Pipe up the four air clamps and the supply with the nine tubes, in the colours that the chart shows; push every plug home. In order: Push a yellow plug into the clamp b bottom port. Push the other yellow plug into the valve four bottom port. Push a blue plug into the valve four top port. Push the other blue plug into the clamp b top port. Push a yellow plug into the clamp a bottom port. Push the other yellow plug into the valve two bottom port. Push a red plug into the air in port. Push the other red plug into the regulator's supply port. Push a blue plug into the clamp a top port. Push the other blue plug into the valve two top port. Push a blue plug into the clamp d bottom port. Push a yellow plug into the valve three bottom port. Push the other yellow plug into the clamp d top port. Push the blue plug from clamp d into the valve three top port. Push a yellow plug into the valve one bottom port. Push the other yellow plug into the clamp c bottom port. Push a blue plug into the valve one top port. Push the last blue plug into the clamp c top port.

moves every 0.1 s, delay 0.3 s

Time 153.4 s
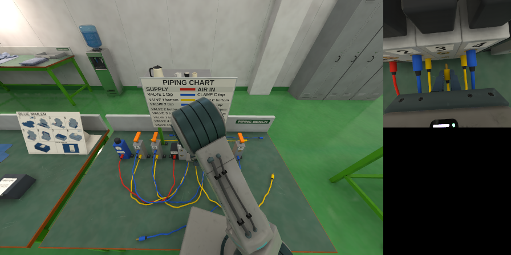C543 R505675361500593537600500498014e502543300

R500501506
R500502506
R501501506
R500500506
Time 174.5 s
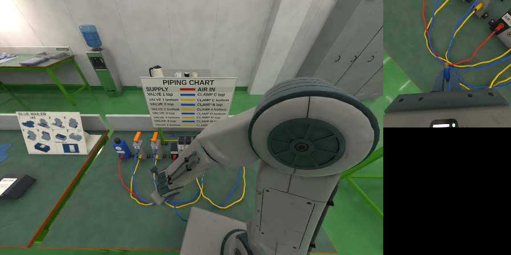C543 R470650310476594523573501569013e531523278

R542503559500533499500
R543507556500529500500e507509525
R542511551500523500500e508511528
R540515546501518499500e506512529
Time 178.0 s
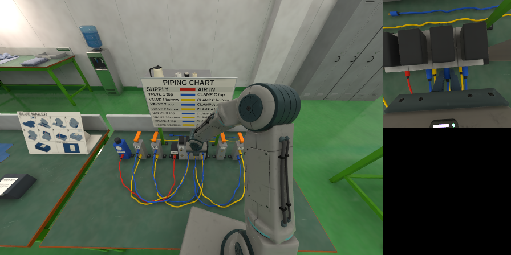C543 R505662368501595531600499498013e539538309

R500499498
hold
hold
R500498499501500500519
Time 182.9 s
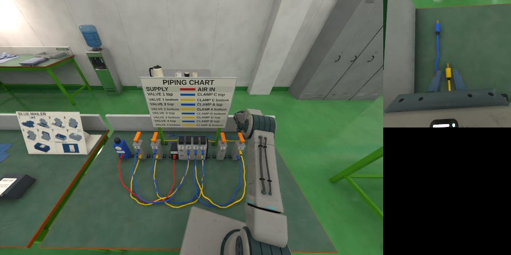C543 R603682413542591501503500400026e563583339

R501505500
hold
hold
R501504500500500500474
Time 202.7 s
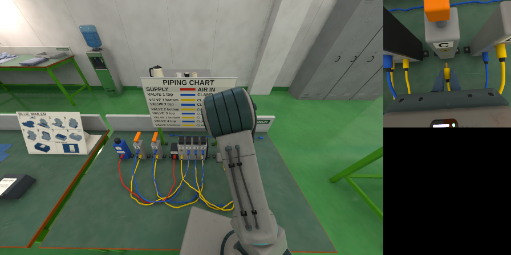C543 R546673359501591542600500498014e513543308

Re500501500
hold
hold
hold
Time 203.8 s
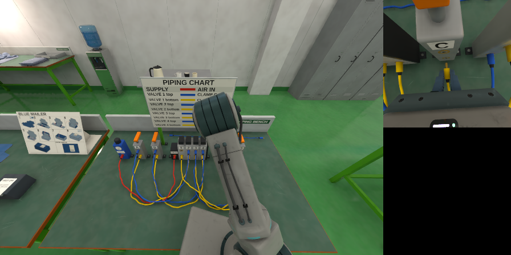C543 R547676361501591542600500498014e513545310

R500502506
R500501506
R500500506
R500500507
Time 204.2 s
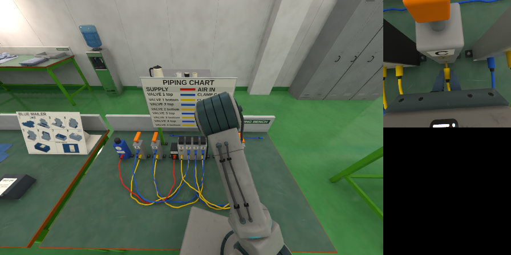C543 R547676363501591542600500498014e514546311

R500500508
R500500509
R500500509
R500500511
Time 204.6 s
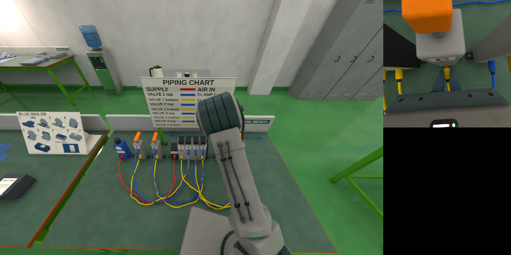C543 R547676365501591542600500498014e515546312

R500500512
R500500513
R500500513
R500500515e499503503
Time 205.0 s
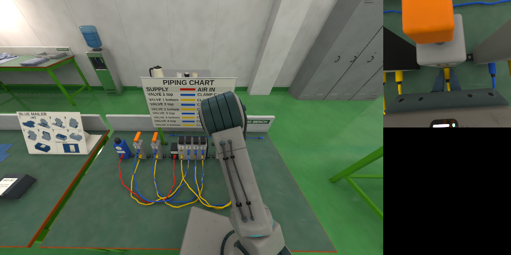C543 R547676367501591541600500498014e517546313

R500501502500500500500e499500500
R500501502501500500500
hold
hold
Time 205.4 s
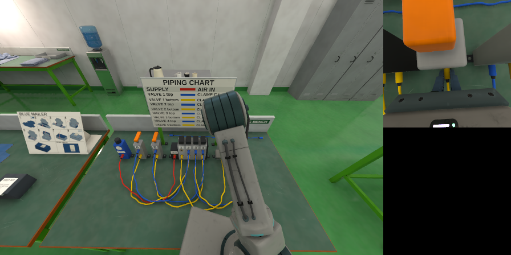C543 R547676368501591540600500498014e518545313

hold
hold
R500500502502500501519
R500499500502500501514
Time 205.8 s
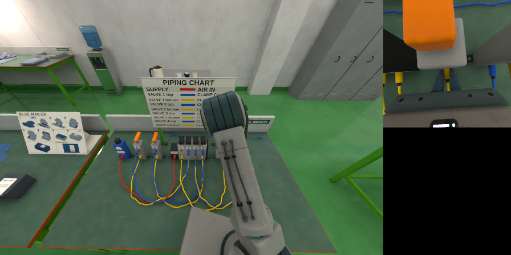C543 R547676367501591541600500498014e517546312

R500492497501500500500
R501482493500501500490
R501467489500500500500
R503458484500500500496
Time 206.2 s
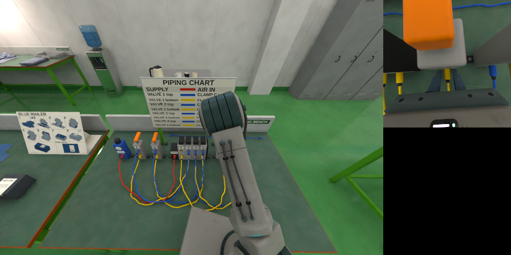C543 R547675366500591542600500498028e517545311

R510456475
R520461468e537467449
R533469464e533475453
R543475465e529482460
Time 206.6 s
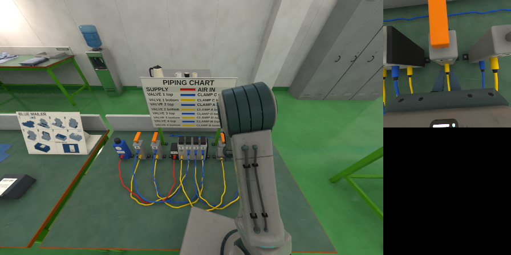C543 R548660360501590543600500498014e528531296

R552479480e522490477
R558481499499499500500
R562482516
R564482523
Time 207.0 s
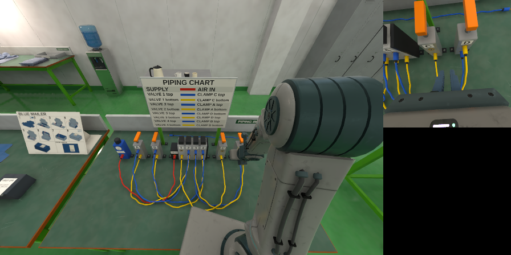C543 R564649348500590543600500498014e540523280

R564481526
R563482528
R557489534
R550499541
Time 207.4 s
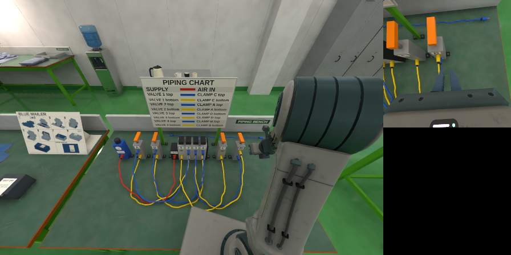C543 R589641355500591542600500499014e543526288

R541511551
R534519557
R529523561501499500500
R528524562
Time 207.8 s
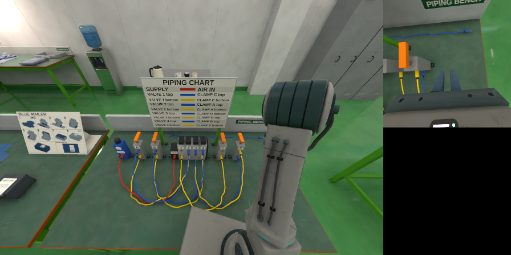C543 R610640371500591541600500499014e550536306

R528524563
R529525563
R529524563
R529524562
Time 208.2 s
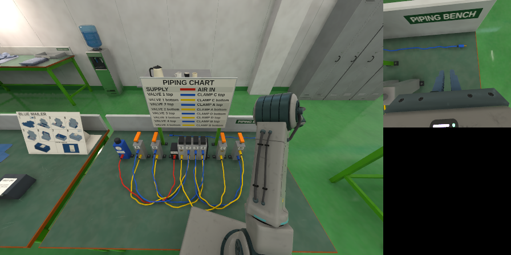C543 R622649395500591541600500500014e558556325

R526525555
R522528543
R514532520
R507535500
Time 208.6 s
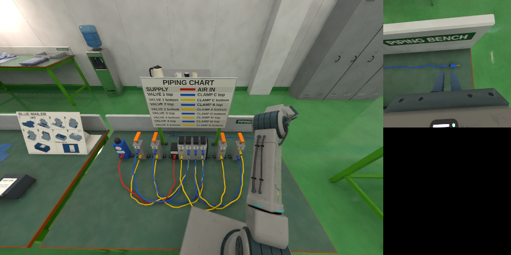C543 R633659418500591541600500500014e572582336

R501529490
R499521490
R500510494
hold
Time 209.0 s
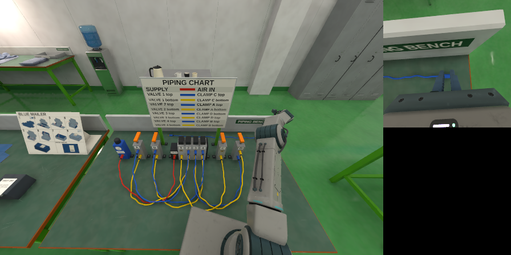C543 R637672422500591542600500500014e578594337

hold
hold
hold
R500500500
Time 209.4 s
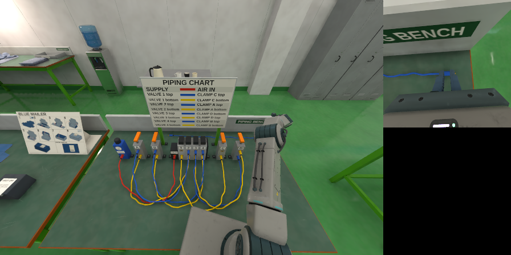C543 R637674420500591542600500500014e577594337

hold
R499500500503501500500
R498500499507502500500
R498500499509503500500
R498502498508503500500e502484495
R499502499505502500500
hold
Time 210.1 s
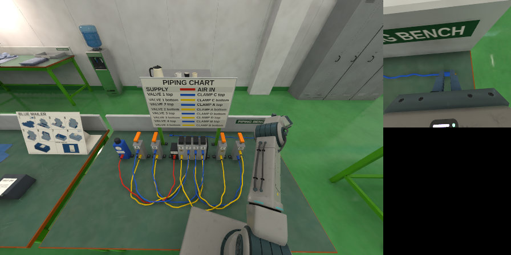C543 R636674420501587549600500498014e576589337

hold
hold
R501498502497498500500
R502497503494497500500
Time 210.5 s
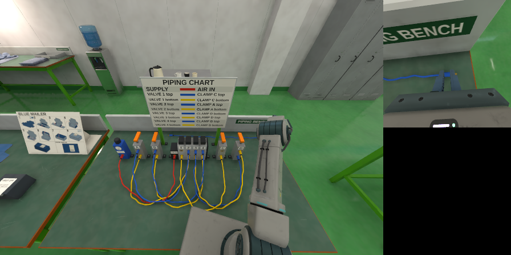C543 R636675420502585553600500496014e577587335

R502498504491496500500
R501500503491497500500
R501501502494498500500
hold
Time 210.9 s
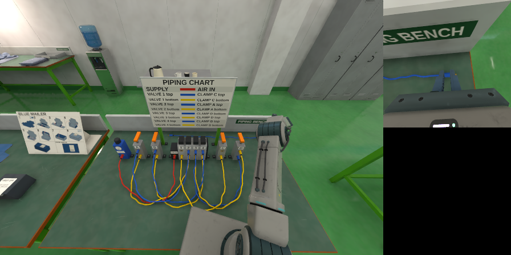C543 R637674421500588547600500500014e577591336

R500500500
hold
hold
hold
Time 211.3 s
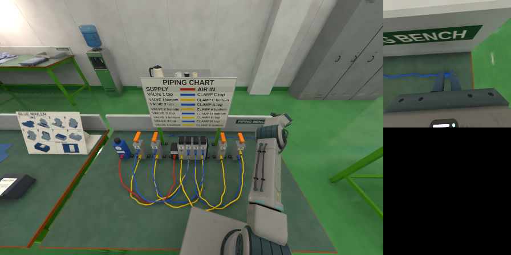C543 R637674421499591542600500501014e578595337

R500499498504501500500
R499499497507503500500
R498500496509504500500
R498502496508504500500
R499503496505502500500
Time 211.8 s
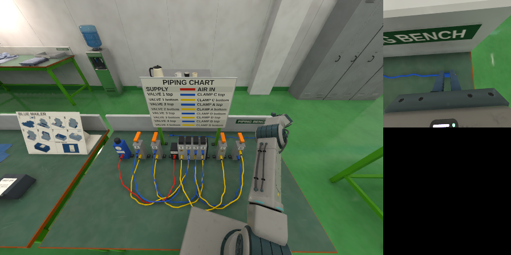C543 R637674421500589546600500500014e577591336

hold
hold
hold
hold
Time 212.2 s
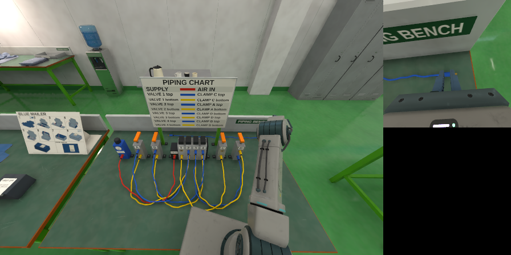C543 R636675419502585553600500496014e577586336

R500498502497500500500
R500497504494500500500
R500498505492500501500
R501500503491500501500
R501500501494500500500
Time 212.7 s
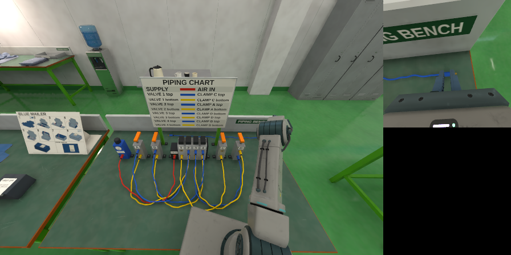C543 R636674420502586551600500496014e576588336

hold
hold
hold
hold
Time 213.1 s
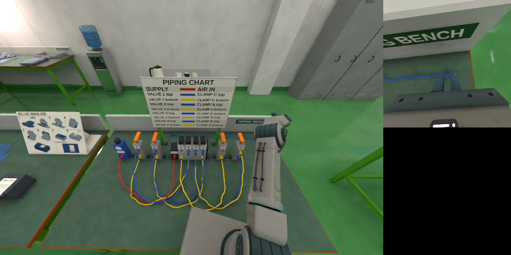C543 R636674421501591542600500496014e576593337

hold
R500500499504500500500
R500500498507500500500
R500501497509500500500
R500502497508500500500
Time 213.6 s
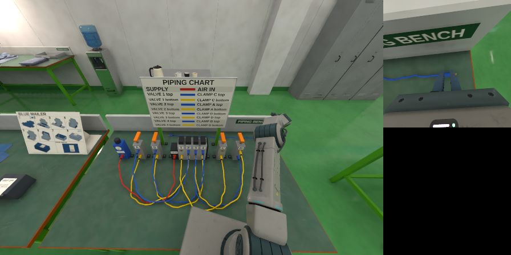C543 R636674421501590543600500496014e576592337

R500502497505500500500
hold
R500500500
hold
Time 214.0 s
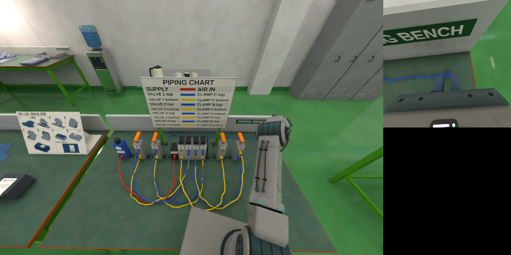C543 R636675420501585552600501496014e577587336

hold
R500508505
R500517511
R500524515
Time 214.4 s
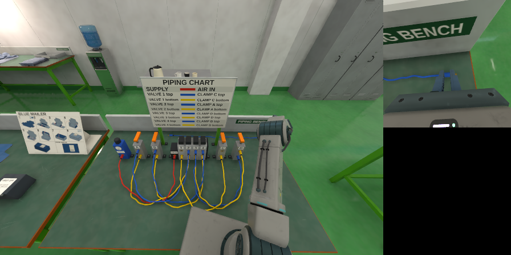C543 R636675420501585553600500497014e577587335

R501522514
R501517510
R501512506501501499500
R500506499
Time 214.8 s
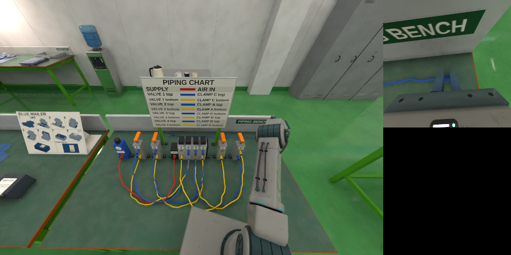C543 R636681424501585553600501497014e579597337

R499502490
R499500480
R499500474
R499502476
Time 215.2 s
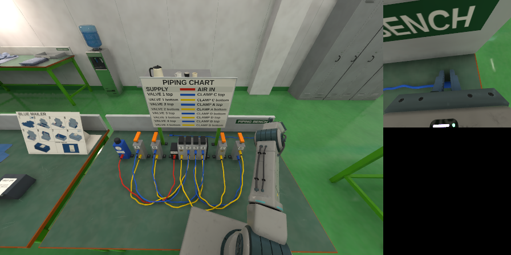C543 R637685426503584554600500496014e579598337

R500501482
R500490490
R501476498500501500500e497482496
R505468508506506497500e496476494
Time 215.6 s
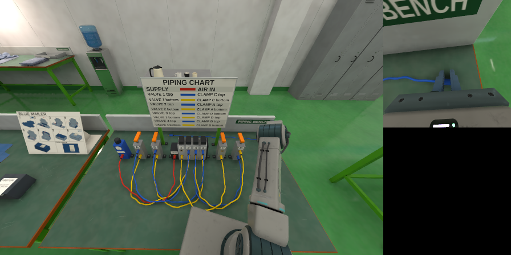C543 R636684417503584554600500496014e578590336

R510473511512513494503
R512480510514516493500
R513481508513517493500
R512481506512516493500
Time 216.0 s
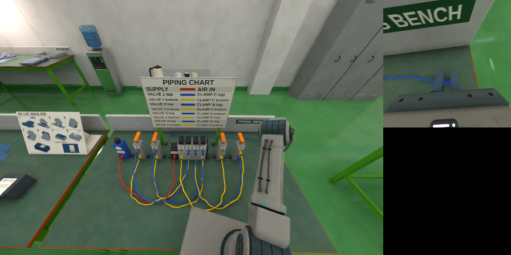C543 R638676417507581558600498490015e577582334

R512482503511518494500
R514484500510520495500e465503513
R515482500511522495503e449513521
R515481499511525495505e444521522
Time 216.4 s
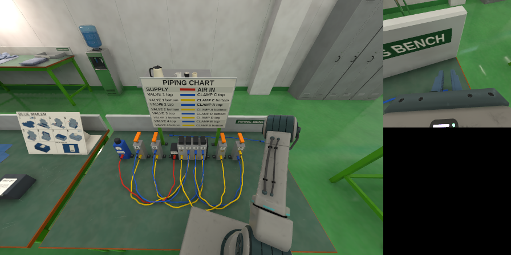C543 R643669420529568567594492467017e575575332

R518479494512532496500
R517481490512538498500
R511486487510540502500
R505496485507540506505
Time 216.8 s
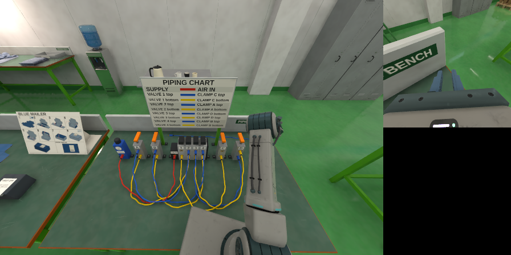C543 R648662419553557563578494438022e556581339

R500505485504538511500
R492514487501534516500
R484519490499529520500
R479522491498525522504
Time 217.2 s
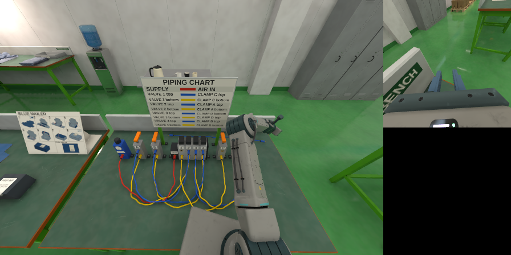C543 R652658413577554533536506407027e547589343

R475523495497520524500
R474522497496515524500
R475518499496510523500
R479514499497507519500
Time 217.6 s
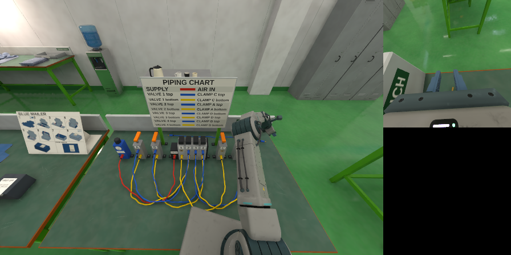C543 R645665409567574504495509401031e558591342

R488508500498503511500
hold
hold
hold
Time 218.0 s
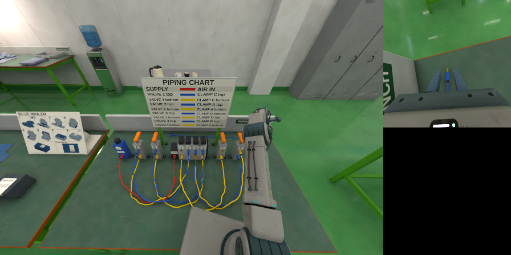C543 R636672409543590492480501402031e568596341

hold
hold
R501500500
hold
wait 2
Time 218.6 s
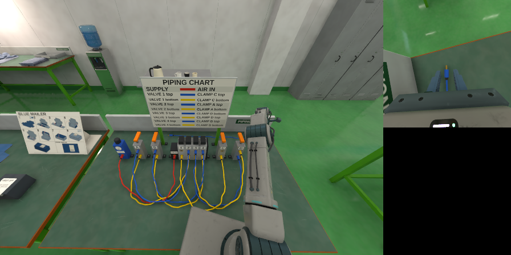C543 R636673409541591492481500402031e568596341

R499510502502502500500
R498519503504503499500
R498527503505504499500
R498525503505504499500
R500520502
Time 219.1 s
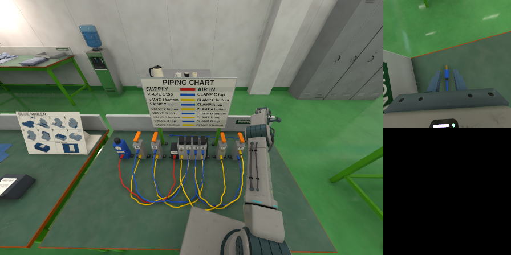C543 R636675410541591493479502402031e568599341

R501513501
R502507500
R501505499
R500503500
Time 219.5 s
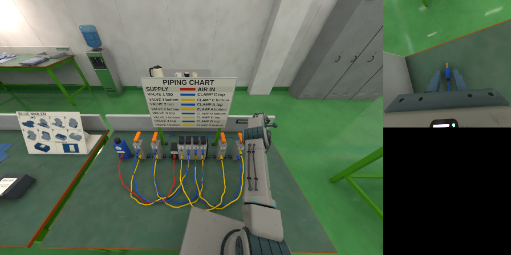C543 R635684411542591495475507403031e568603342

R500502500
R500502500500500500470
hold
hold
